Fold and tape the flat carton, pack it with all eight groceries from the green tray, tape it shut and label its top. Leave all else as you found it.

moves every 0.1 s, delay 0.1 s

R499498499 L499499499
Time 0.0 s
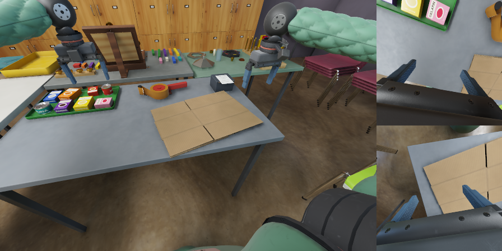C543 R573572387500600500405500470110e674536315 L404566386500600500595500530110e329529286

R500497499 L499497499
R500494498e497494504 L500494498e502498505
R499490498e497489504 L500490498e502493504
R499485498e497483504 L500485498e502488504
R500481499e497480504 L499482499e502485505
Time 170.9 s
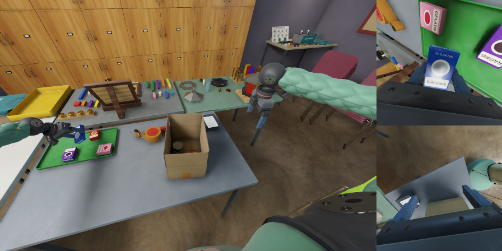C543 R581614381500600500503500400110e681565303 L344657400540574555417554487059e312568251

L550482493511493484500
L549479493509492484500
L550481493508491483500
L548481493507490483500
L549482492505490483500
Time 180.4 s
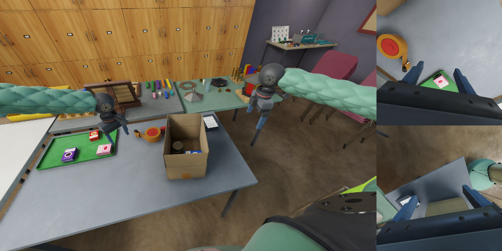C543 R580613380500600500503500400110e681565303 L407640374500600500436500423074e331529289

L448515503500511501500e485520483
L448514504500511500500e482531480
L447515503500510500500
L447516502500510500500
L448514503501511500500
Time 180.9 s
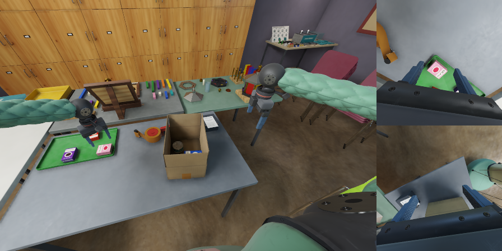C543 R580613380500600500503500400110e681565303 L379649377500600500422500438074e322540277

L448514503501511500500e494513491
L447515503500511501500e496511494
L446515503500511501500e497513496
L448515503500510500500e498512497
L447515503501510500500e499513500
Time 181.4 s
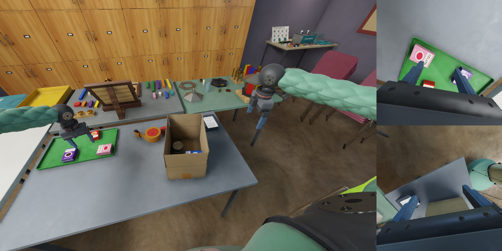C543 R581613381500600500503500400110e681565303 L351658379500600500411500455074e318546271

L446515503501511500500
L447515503500511501500
L452514502500510501500
L457512503501509500500e503514507
L468508502501507500500e504509509
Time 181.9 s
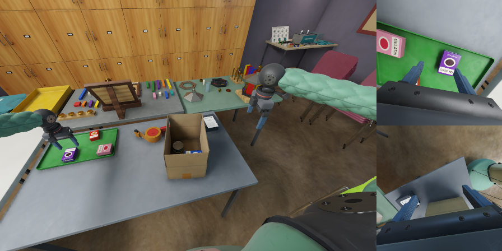C543 R581613381500600500503500400110e681565303 L324666382500600500404500473074e317553268

L480504501500504501500
L490501499500502501500
hold
hold
hold
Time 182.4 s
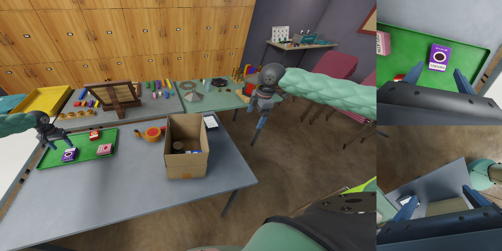C543 R581613380500600500503500400110e681565303 L319668382499600500403499477074e317554269

L500511499
L500523498500499500500
L500533497
L499537497500499500500e509521517
L500529498
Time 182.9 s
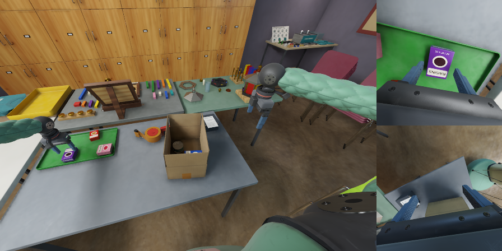C543 R581613381500600500503500400110e681565303 L319681382499600500403499476074e319560272

L500517499
L500507498
hold
hold
hold
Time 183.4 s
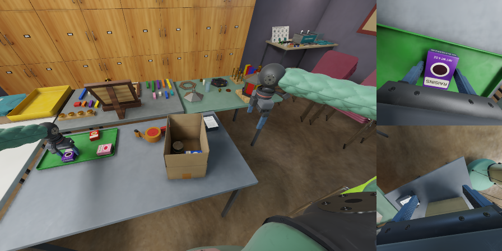C543 R581613380500600500503500400110e681564303 L319686382499600500403499476074e320563274

hold
hold
L500498499501500500478
hold
hold
hold
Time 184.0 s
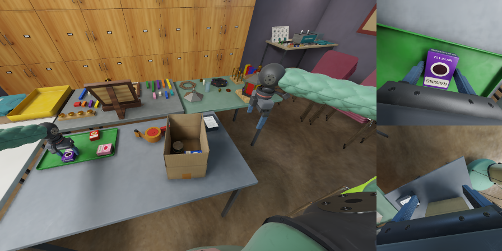C543 R581613380500600500503500400110e681565303 L319686382499600501403499476060e320563273

hold
hold
L500495499
L500488499500500500504
L505478499500498500500
L514470500500497500500e501486504
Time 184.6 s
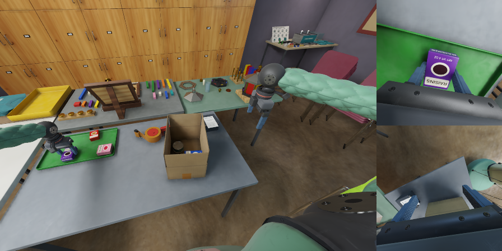C543 R581613380500600500503500400110e681565303 L320681381499600501403499474059e319561271

L527468501500495500500
L539471502500492500500
Re495515507 L547476502499490500500e506489512
L550478503499490499500e508488516
L552478504500490499500e509488518
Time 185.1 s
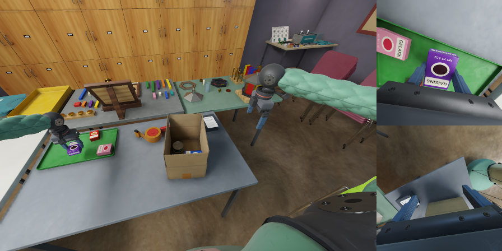C543 R581613381500600500503500400110e681565303 L340668383499600500408499461059e319551273

L552479503500490500500e509491517
L551478502500489500500e510490518
L553478502500489499500e512489521
L551479503500490499500e513492523
L552478503500490500500e515491525
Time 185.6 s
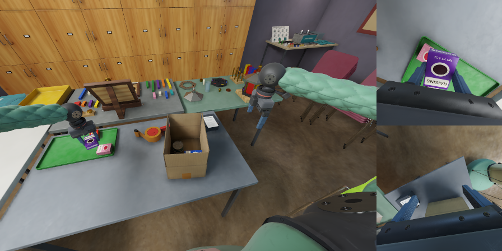C543 R581613380500600500503500400110e681565303 L369656385499600500418500443059e323544280

L551479503500489500500e515491524
L551479502500489499500e517493526
L550478503500490499500e518491526
L551479502500490500500e521491529
L551479502500489500500e521492528
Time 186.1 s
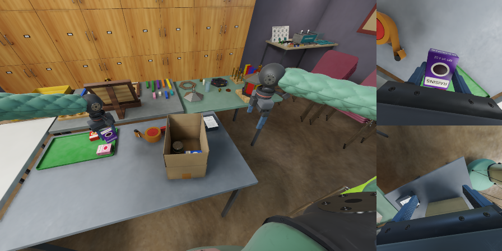C543 R580613380500600500503500400110e681565303 L396646387499600500430499428059e331537291

L552478503500489500500e523492529
L551478503500490500500e525491529
L551478503501490499500e527489529
L552478502501489499500
L552478502500489500500
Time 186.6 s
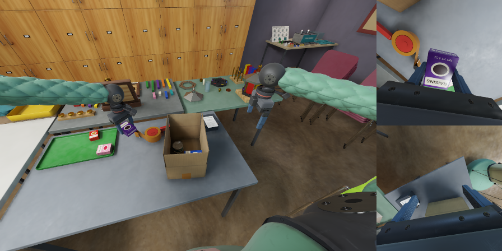C543 R580613380500600500503500400110e680565303 L424635388499600501446500416059e343530304

L552478502500490500500e532491530
L551479503500490500500e533490529
L551479503500489499500e534492528
L552482502500489499500e536494528
L553486503500489500500e539496529
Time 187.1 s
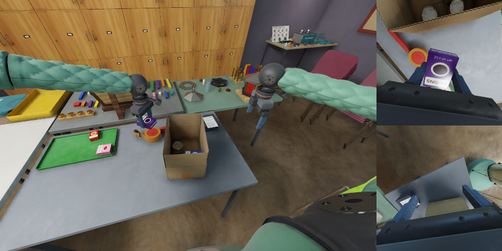C543 R580613380500600500503500400110e680565303 L452625390499600500464500407059e359523317

L553491503501489500500e542499530
L553495503501489500500e543502529
L554497502500489499500e545503528
L555497502500489499500e547504527
L555497503501489500500e547505525
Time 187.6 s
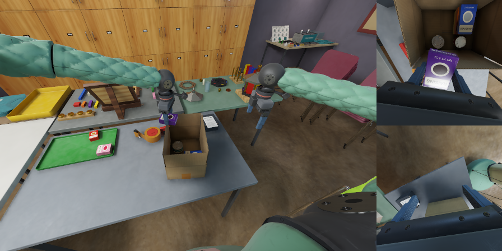C543 R580613380500600500503500400110e680566303 L482623392499600500485500401059e381521330

L553497503501489500500e547506523
L550498502500490499500e546505520
L540497501500492499500e539506516
L529497501501494500500
L515497500501496500500
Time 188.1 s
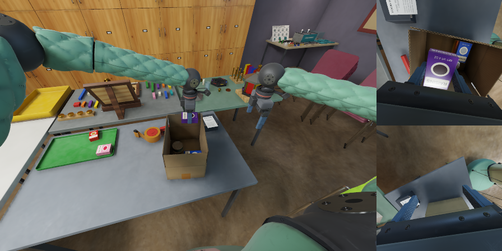C543 R579613380500600500503500400110e679566303 L505622393499600500501500400059e400521338

L505498499
hold
hold
hold
hold
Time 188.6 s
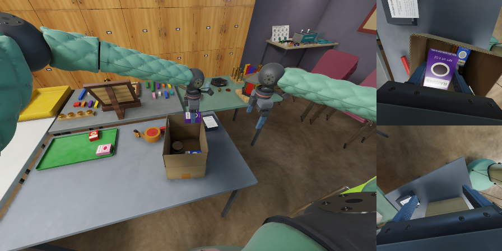C543 R579613380500600500503500400110e679566303 L507622394499600500503500400059e402521339

hold
L499497498
hold
hold
hold
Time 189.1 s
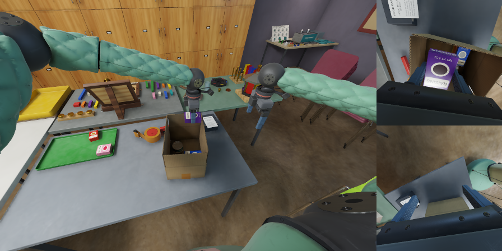C543 R579613380500600500503500400110e679566303 L507622393499600500503500400059e401521339

hold
L500507499
L500519499
L499533499e510526509
L498544499e512530510
L499550498e512535510
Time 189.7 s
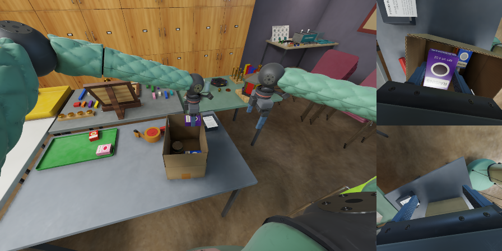C543 R579613380500600500503500400110e679566303 L507633394499600500503500400059e403529341

L499550498e511537509
L499549499e512537508
L499549499e512538507
L499550498e515538507
L499549498e516537506
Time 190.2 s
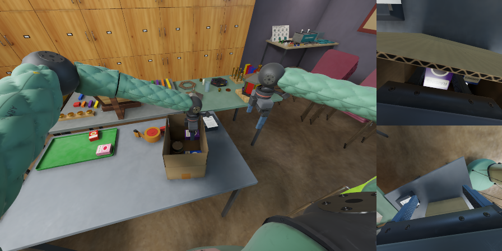C543 R579613380500600500503500400110e679566303 L507662394499600500503500400059e408546344

Re497511504 L499545498e514538504
L499540499e512537503
L499528499e511526502
L499519498
L499509499
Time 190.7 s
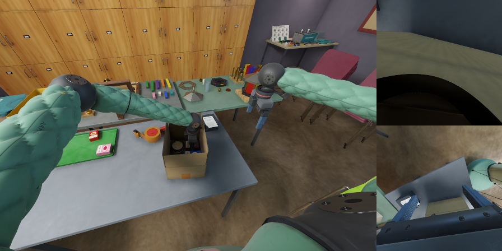C543 R579613380500600500503500400110e679566303 L506683393499600500503500400059e412559345

L500505499
hold
hold
hold
L500498499
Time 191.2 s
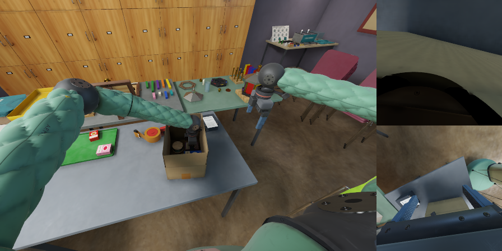C543 R579613380500600500503500400110e679567304 L507685394499600500503500400059e412560346

hold
hold
hold
hold
hold
hold
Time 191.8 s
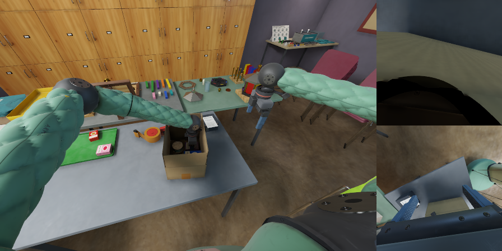C543 R579613380500600500503500400110e679566303 L507685394499600500503500400059e412560346

hold
hold
L499498498500500500511
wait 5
L500495499
L500490499
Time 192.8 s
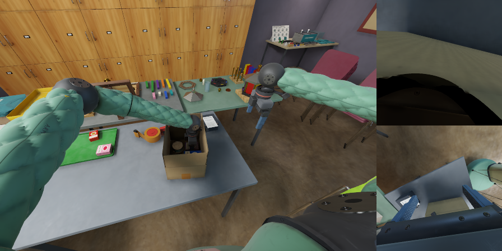C543 R579613380500600500503500400110e679566303 L507684394499600500503500400070e412560346

L499478499
L499463499e497483500
L500452499e497474499
L500445499e495473498
L500445498e494474497
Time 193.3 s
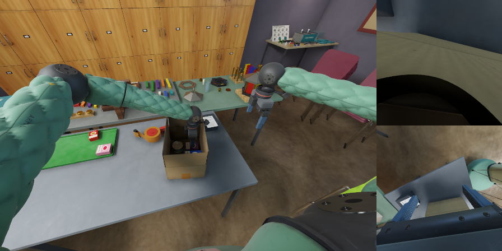C543 R579613380500600500503500400110e679566303 L507664393499600501503501400070e408546344

L499444499e497472497
L500444498e497473496
L500443499e496474495
L497446499e496477495
L493451500500501500500e494479494
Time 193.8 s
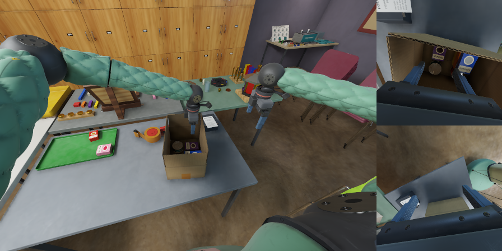C543 R579613380500600500503500400110e679566303 L506635394499600501503501400070e402528341

L483461501500504500500e487487493
L469474503500506500500e479495492
L457486506499508500500e472501490
L449494507499510500500e469506489
L447498507500511500500e468508488
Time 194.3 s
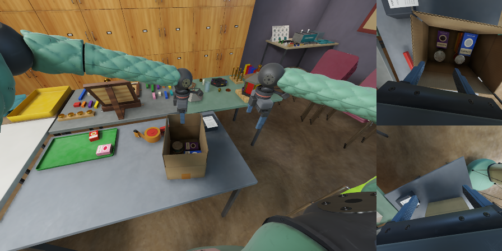C543 R579613380500600500503500400110e679567304 L489623397499600500491500400070e388523334

L444498507500511500500e466509486
L446499506500510500500e469509486
L445500507500510500500e471510486
L446503507500511500500e473513487
L447508507500511501500e476514488
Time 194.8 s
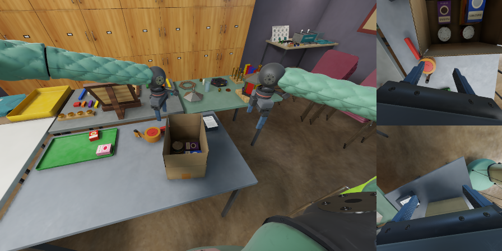C543 R580613380500600500503500400110e680566303 L460624401500600500471500404070e368525324

L448512507500510501500e478517489
L449515507500509500500e479518489
L448517506500510500500e480519489
L448517506500510500500e483517490
L448517506500510500500
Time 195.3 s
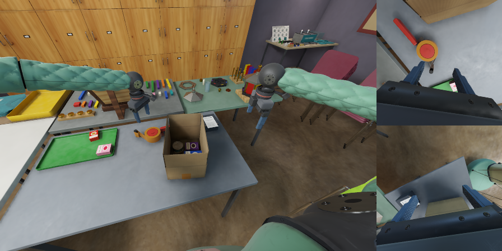C543 R580613380500600500503500400110e680565303 L432633406500600500453499412070e354532316

L450516507501510500500
L449517507501510500500e487520492
L449517506500510500500e490516493
L449516507500510501500
L447518507500510501500
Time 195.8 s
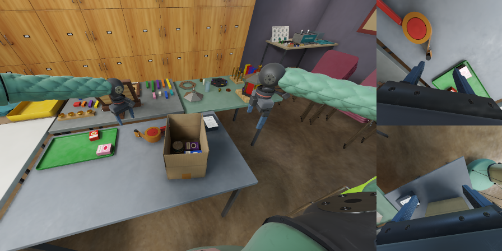C543 R580613380500600500503500400110e680565303 L405642411499600500437499422070e345540308

L450517506501510500500e493520496
L447518506501510500500e494518496
L449517506500510500500e496520497
L447517507500510500500e498523500
L449517507500510500500e500522501
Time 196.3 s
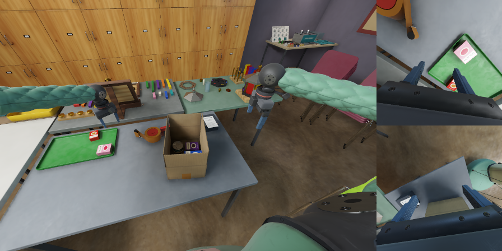C543 R580613380500600500503500400110e681565303 L377653415500600500423500436070e340549303

L449517507501510501500e501521502
L448518506501510501500e503524505
L448517506501510500500e505523507
L449517506500509500500
L452515507500509500500
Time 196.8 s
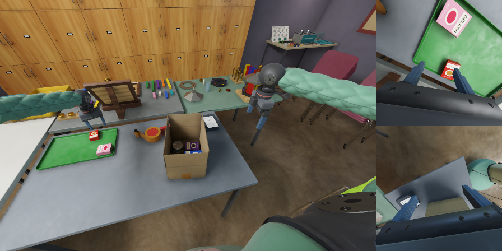C543 R580613380500600500503500400110e681565303 L350663420500600500413500451070e339558302

L462513505501508501500
L472509503501505501500
L486503501501503500500
L494500499
hold
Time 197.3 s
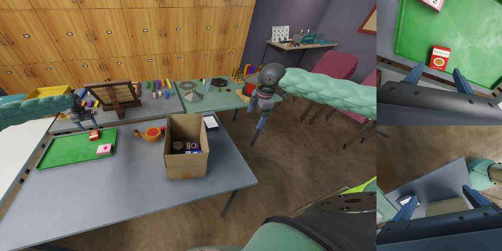C543 R581613380500600500503500400110e681564303 L337667422500600501409500459070e340564303

hold
hold
L499510499e512510513
L499523498500501500500
L500532498
